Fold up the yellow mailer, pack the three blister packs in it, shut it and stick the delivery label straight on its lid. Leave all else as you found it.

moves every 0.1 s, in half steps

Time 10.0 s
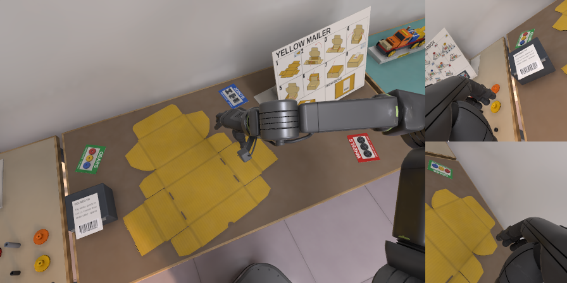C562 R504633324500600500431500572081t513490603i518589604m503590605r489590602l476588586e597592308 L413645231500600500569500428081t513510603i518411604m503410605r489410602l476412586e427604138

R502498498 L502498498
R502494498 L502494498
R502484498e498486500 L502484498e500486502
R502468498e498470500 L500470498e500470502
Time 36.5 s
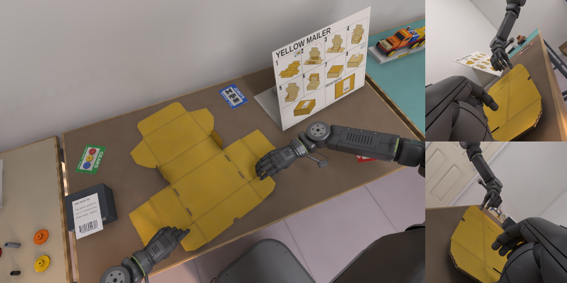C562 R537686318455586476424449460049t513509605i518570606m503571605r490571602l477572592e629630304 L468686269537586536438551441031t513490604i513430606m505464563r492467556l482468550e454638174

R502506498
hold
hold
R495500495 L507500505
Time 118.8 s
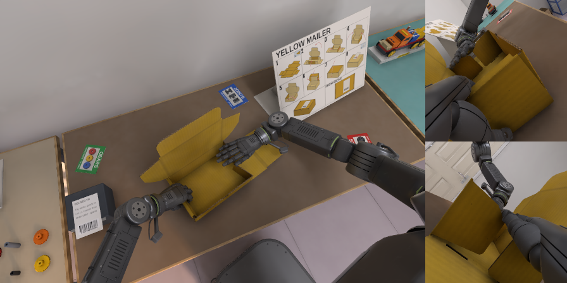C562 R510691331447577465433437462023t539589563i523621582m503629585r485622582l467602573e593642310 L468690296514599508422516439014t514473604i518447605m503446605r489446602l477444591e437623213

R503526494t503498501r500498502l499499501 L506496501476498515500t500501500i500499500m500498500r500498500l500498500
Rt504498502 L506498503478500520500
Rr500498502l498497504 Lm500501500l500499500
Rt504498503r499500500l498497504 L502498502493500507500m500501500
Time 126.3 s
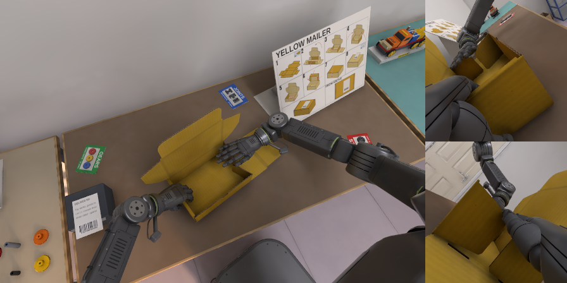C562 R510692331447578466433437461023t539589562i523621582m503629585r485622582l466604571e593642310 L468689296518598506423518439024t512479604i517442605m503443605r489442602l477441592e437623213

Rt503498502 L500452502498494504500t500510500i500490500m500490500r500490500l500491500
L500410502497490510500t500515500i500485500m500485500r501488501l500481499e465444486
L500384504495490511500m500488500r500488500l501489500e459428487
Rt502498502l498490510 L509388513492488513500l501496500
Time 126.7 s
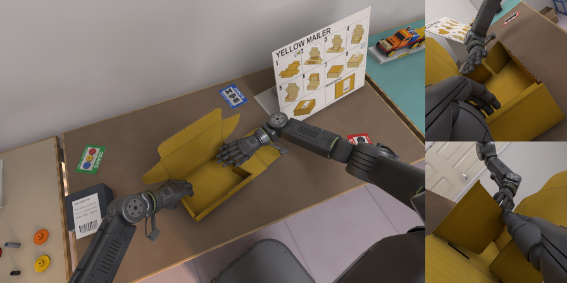C562 R510692331447578466433437461023t539589562i523621582m503629585r485622582l466604571e593642310 L468677296513599505425513435050t512492604i517429605m503429605r490430603l477424591e432615211

Rt503498502l499490510 L530414536493488511500l499500500
Rt502498502l499490510 L552454556492488513500l499499500
Rt503498502 L563510564492490513500
Rt502499502 L558546555495490511500
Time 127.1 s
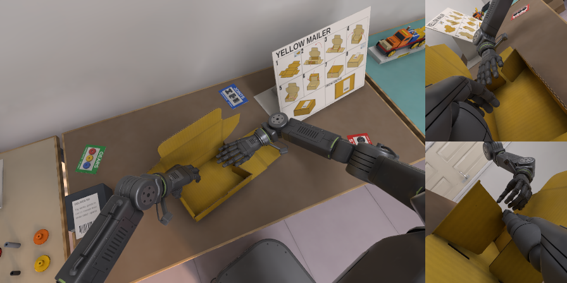C562 R510692331447578466433437461023t539589562i523621582m503629585r485622582l466604571e594642310 L475667303505600501429504429056t512495604i517427605m503427605r489426602l477424591e432610220

Rt503498502l499490510 L538544535
Rt502499502
Rl500489510
Rl500489510 L500504500500500500500
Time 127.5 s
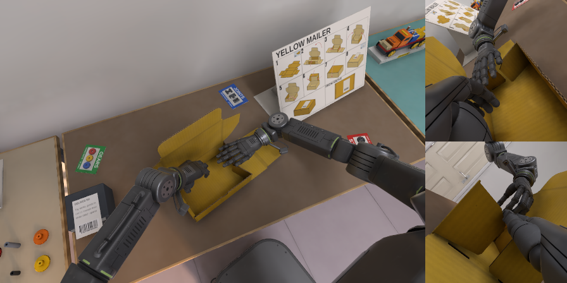C562 R510692331447578466433437461023t538590562i523621582m503629585r485622582l466604571e594642310 L480672307502600500432501427056t512495604i517427605m503427605r489426602l477424591e435613225

Rt503498502l500489510
Rl499489509 L500502502
Rt504497502l499489510
Rt504498502 L502514502
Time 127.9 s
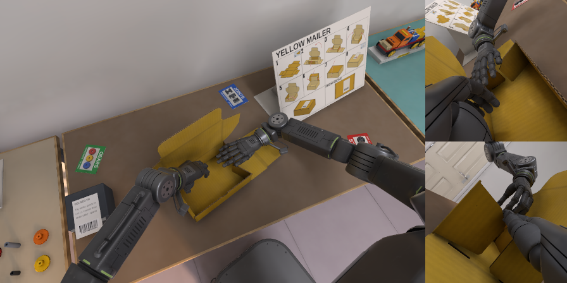C562 R510692331447578466433437461023t538589562i523621582m503629585r485622582l467601573e593642310 L480672307502600500432501427056t512495604i517427605m503427605r489426602l477424591e435613225

L502536500
Rt503498502 L504554500
Rl499490509 L504560500
R504502496t504498502 L504560502e515522508
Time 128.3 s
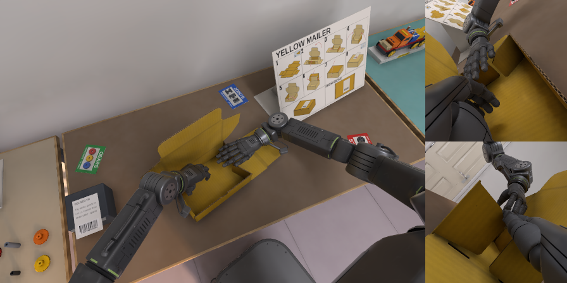C562 R510692331447578466433437461023t538589562i523621582m503629585r485622582l467602573e593642310 L480680307502600500431501427056t512495604i517427605m503427605r489426602l477424591e437616226

R508476501t503498502l499491509 L504560500
R510452503t504499501 L504558500
R509432505t504499500l500494505 L504558498500498502500
R526430515498500496500t505500499l501502498 L504542496
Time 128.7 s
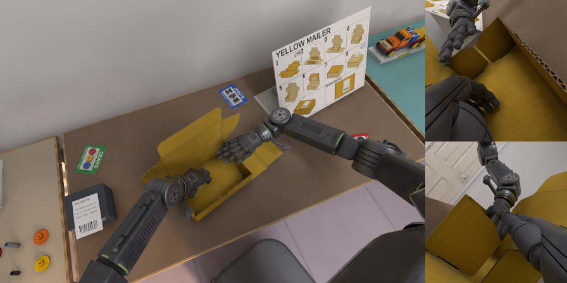C562 R511685332449578465431438462025t542588564i523621582m503629585r485622582l466593581e599640311 L481691308502600499432501427056t512495604i517427605m503427605r489426602l477424591e440621227

R549440530503500494500l501507493
R560456539508498487500t503500499l501508493e545458527 L501518494
R558466541514498480500t501500499l500506495 Lm500499501
R552476540519498472500l500504496
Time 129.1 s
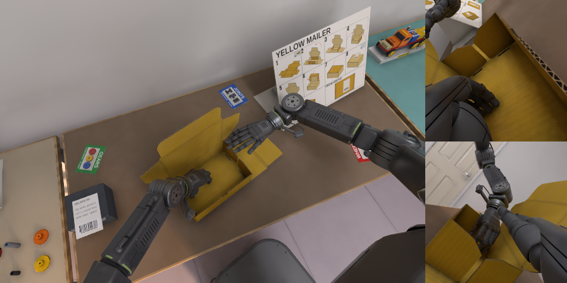C562 R521676338455583468427445459025t547587563i523621582m503629585r485622582l467601574e607633315 L481692308501600500432501426056t512496604i517427605m503428604r489426602l477424591e441621228

R550486538522498470500 Lt502499501m500498501
R548502538522498468500l500502498
R546518536522498468500 Li501499501m500497502
R540538535522498470500l499502498 Lt502498501
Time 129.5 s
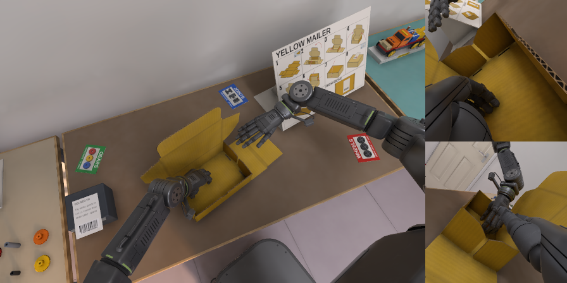C562 R530676345472594480419465452025t546587562i523621582m503629585r485622582l467603572e612627319 L481692308501600500432500427056t512496604i517427605m503428605r489426602l477424591e441621228

R535554532519498476500l499501498
R526546523512498483500l500501498
R513528512l500501499 Lt502500500i501497499
Rl500500501 Lt501499500i500498500m500499501
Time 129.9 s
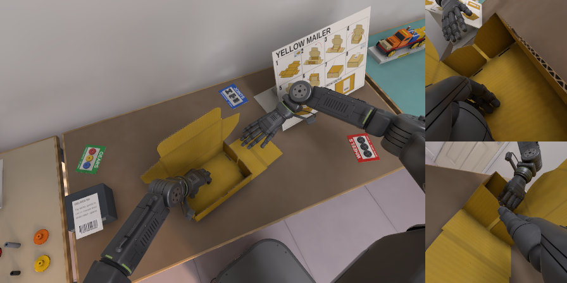C562 R536684350483598488417479449025t546587562i523621582m503629585r485622582l466604570e611626320 L481691308501600500432501427056t512495605i518427606m504428605r489426602l477424591e440621228

Rl500499501 Lm500499500
hold
hold
hold
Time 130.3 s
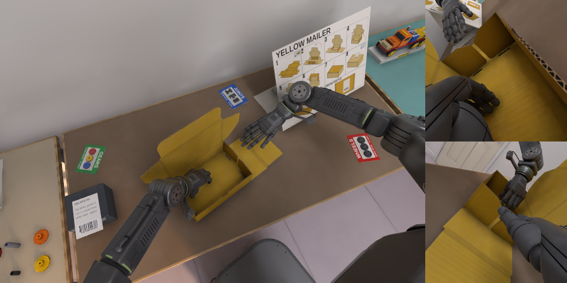C562 R536684350483598488417479449025t546587562i523621582m503629585r485622582l466603571e611626320 L481691308501600500432500427057t512496604i518425606m503428605r489426602l477424591e440621228

hold
R496500500
hold
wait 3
Rt505497501i499498502m500499501
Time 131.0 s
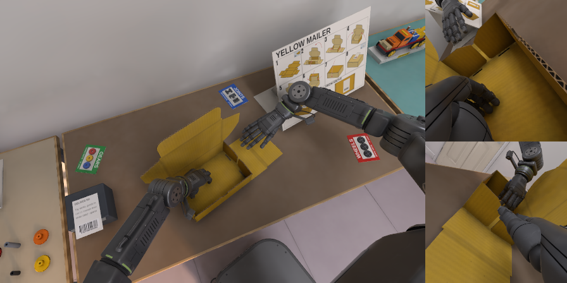C562 R535684350483598488417479449025t546587562i523621582m503629585r485622582l466603571e611626320 L481691308501600500432500427057t512496604i518425606m503428605r489426602l477424591e441621228

Rt518480512i498490510m500492507r500497503l500500501
Rt516455528i497483515m500479515r502489510l502498504
Rt495432539i496476518m500474516r503483514l505492509
Rt457421532i497477514m500475512r503479514l508487512
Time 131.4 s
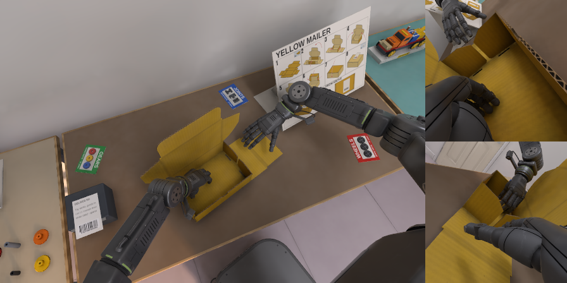C562 R535684350483598488417479449053t560538594i519601598m503607601r487609593l470599577e611626320 L481691308501600500432500427057t512496604i518425606m503428605r489426602l477424591e441621228

Rt451441517m500479506r502484509l507490509
Rt466467504r502486506
Rt487485497r501490504l502496503
Rt493498499i500499500m500496500r501493503l502496503
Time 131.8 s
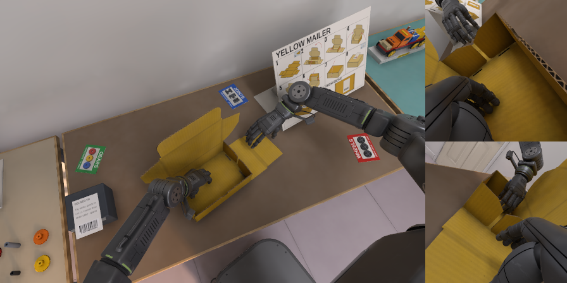C562 R535684350483598488417479449081t518492604i518589604m503590605r489592601l475590584e611626320 L481691308501600500432500427057t512496604i518425606m503428605r489426602l477424591e440621228

R505504505500506504500t495507500i500494501m500492501r500490501l502493504
R513510514497514510500t496514501i500489501m500487501r500487500l502490505
R520516518496522514500t498513500i500490500m500487500
R524518521496524516500t499509500m500488500r500489500l500494503
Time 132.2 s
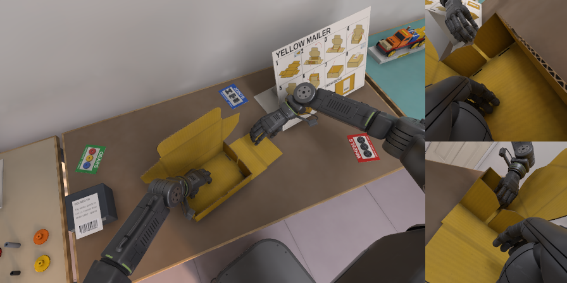C562 R538686352477596488414474457059t513505605i518576606m503577605r490579602l477580590e612627318 L481691308501600500432500427057t512496604i518425606m503428605r489426602l477424591e441621228

R516520514497518512500t500503500i500493499m500495500r500495500l500492502
R507520505497510506500t500502500i500497500m500495500r500495500l500493502
R496516498i500496500r500496500
R493510495t500506500i500499500m500498500r500497500
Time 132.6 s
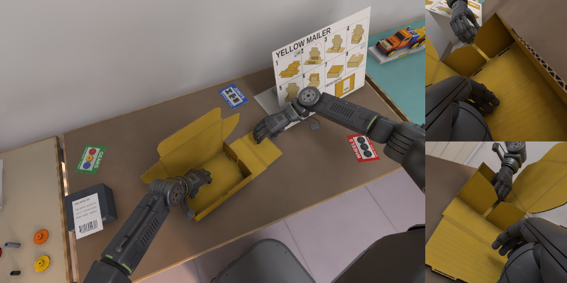C562 R539689353472595488412469463051t513507605i518571606m503571605r490572602l477573592e613629316 L481691308501600500432500427057t512496604i518425606m503428605r489426602l477424591e441621228

R489504493t500499500i500501500r500499500
R485500490t500504500i500498500m500498500r500499500
R483498488t500498500i500499500m500499500
R482498486
